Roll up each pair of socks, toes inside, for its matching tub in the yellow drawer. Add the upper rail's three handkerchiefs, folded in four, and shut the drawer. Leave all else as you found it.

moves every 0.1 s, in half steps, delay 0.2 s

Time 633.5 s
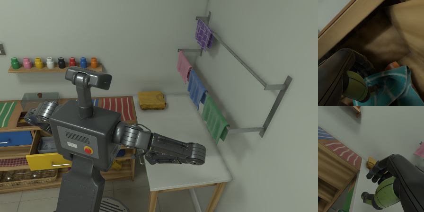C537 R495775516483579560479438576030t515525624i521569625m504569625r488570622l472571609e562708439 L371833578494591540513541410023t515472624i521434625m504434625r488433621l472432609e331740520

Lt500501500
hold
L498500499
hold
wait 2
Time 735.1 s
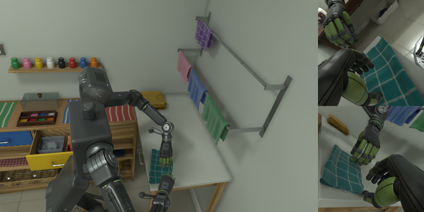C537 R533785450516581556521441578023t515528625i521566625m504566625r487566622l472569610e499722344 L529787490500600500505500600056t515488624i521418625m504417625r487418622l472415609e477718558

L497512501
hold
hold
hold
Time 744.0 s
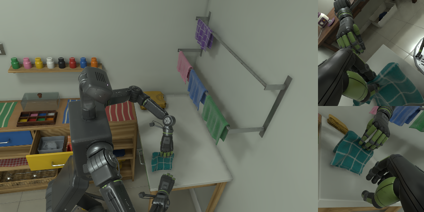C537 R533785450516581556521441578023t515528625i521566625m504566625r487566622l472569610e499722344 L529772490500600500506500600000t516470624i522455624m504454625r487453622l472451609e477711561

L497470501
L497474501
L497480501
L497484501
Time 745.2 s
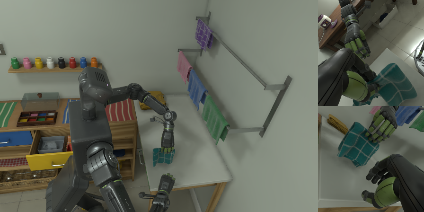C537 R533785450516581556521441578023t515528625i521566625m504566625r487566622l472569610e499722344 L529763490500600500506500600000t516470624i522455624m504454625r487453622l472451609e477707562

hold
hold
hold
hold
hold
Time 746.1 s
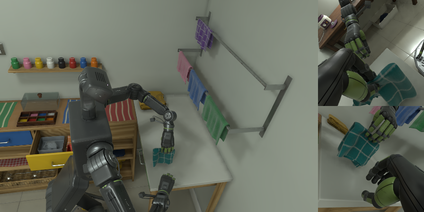C537 R533785450516581556521441578023t515528625i521566625m504566625r487566622l472569610e499722344 L529763490500600500506501600000t516470624i522455624m504454625r487453622l472451609e477707562

R501488498500504500500 L497492520497474501500
R503486497 L496492522498472499500
R501488496500504500500 L496492522498472499500
R503488499 L496492522498472499500
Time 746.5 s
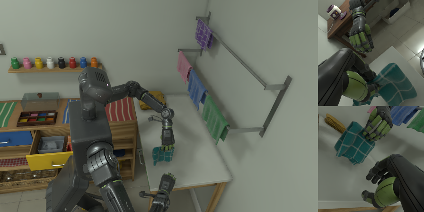C537 R534783450517581556523441578023t515528625i521566625m504566625r487566622l472569610e498721343 L529762494499600498489502599000t516470624i522455624m504454625r487453622l472451609e473706566

R501488498500504500500 L496494524498470499500
R503486497500504500500 L494494523496470499500
R501488496500504500500 L494494521496472499500
R501488496500504500500 L494494521496472499500e477484517
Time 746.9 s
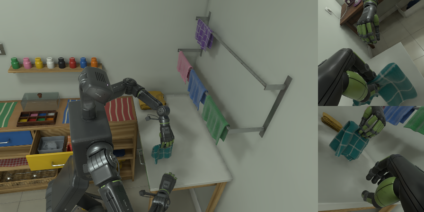C537 R535780449518581556525441577023t515528625i521566625m504566625r487566622l472569610e497721342 L528761498500600496467504594000t516470624i522455624m504454625r487453622l472451609e467704571

R501488496500504500500 L494496521498472499500
R503486499 L492496523499472497500
R503488499500504500500 L492496523499472497500
R503488497 L492496523497472497500
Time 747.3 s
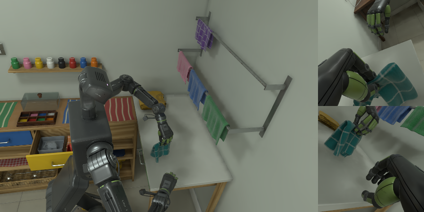C537 R536778448520581555527441576023t515528625i521566625m504566625r487566622l472569610e495720341 L528760503502600495448506585000t516470624i522455624m504454625r487453622l472451609e461701576

R501488496500504500500 L490500522497472497500
R501486496 L489500524499472497500
R501490498501502498500 L488500521499472497500
R503490497501504498500 L489500519497472497500
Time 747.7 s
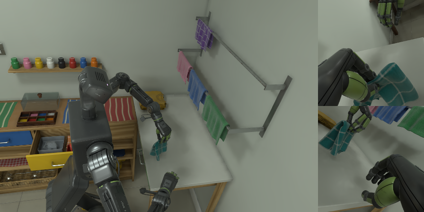C537 R537776447521581555530441575023t515528625i521566625m504566625r487566622l472569610e494720340 L526760508506600494431509572000t516470624i522455624m504454625r487453622l472451609e455700579

R501490498500504500500 L489500519497472497500
R501488498 L486500521498470495500
R501488498500502500500 L484502520498470495500
R501490496500504500500 L487502519498472495500
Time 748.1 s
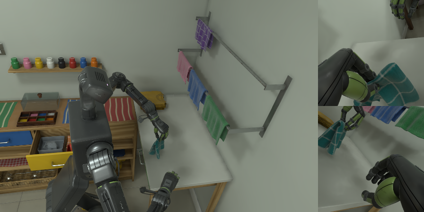C537 R538774447523581554531441575023t515528625i521566625m504566625r487566622l472569610e492721339 L525761512510599494418512556000t516470624i522455624m504454625r487453622l472451609e448701582

R501490496 L487502519498472495500
R503490497500502500500 L485502518498472495500
R503490497500504500500 L484502520498472495500
R501490498 L486502521498472495500e480510503
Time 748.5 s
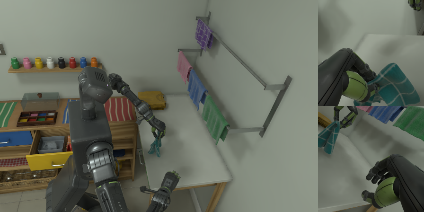C537 R538772446524581554532441574023t515528625i521566625m504566625r487566622l472569610e490721338 L522761516515599494408516536000t516470624i522455624m504454625r487453622l472451609e442705584

R501490498500502500500 L484504520498472493500
R501490496 L485504518498472493500
R501490496500504500500 L485502518498472493500
R503488499 L487502519498472493500
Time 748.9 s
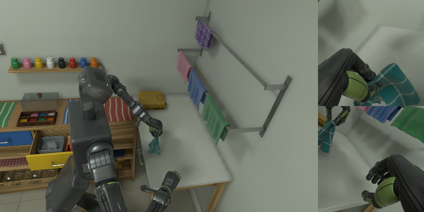C537 R539770445524581553534441573023t515528625i521566625m504566625r487566622l472569610e489721338 L519762521521598496404521515000t516470624i522455624m504454625r487453622l472451609e437709584

R501490498 L485502518500472494500
R503490497501502498500 L485504518500474494500
R501492496501504498500 L486502516500474494500
R499492497 L485502518503472492500
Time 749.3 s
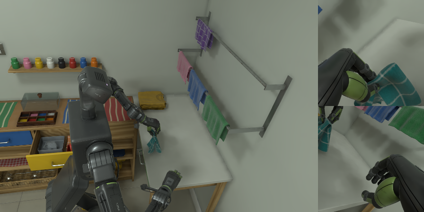C537 R540768445526581553535441573023t515528625i521566625m504566625r487566622l472569610e488722338 L517763525526596500404526494000t516470624i522455624m504454625r487453622l472451609e433713584

R501490498500502500500 L486504516503472492500
R503490499 L486504516503472492500e509518493
R501492498500502500500 L486504516504472495500e515516493
R501492498500504500500 L486504514504472495500
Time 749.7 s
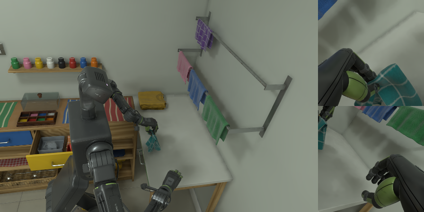C537 R541767444527581553537441572023t515528625i521566625m504566625r487566622l472569610e486723337 L514764529531595507409532475000t516470624i522455624m504454625r487453622l472451609e433717583

R501492498 L485504514505472493500
R501492498 L485504514505474493500
R501492498 L487504512504478495500
R499494497500502500500 L492502510503484497500
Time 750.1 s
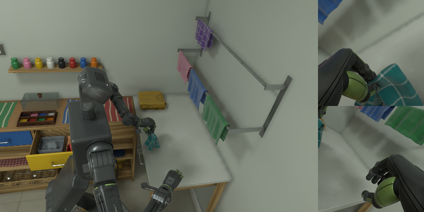C537 R541766444528581552538441571023t515528625i521566625m504566625r487566622l472569610e484724337 L512765533533593516417537457000t516470624i522455624m504454625r487453622l472451609e435721581

R498496499 L494500506503488497500
L495500502
L496500501500498500500
hold
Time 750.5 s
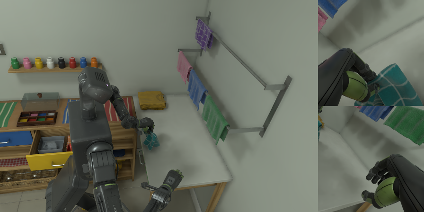C537 R542765444528581552539441571023t515528625i521566625m504566625r487566622l472569610e484725337 L510765535534592522424540449000t516470624i522455624m504454625r487453622l472451609e437725579

hold
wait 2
B500500503
B500500512
B500500523
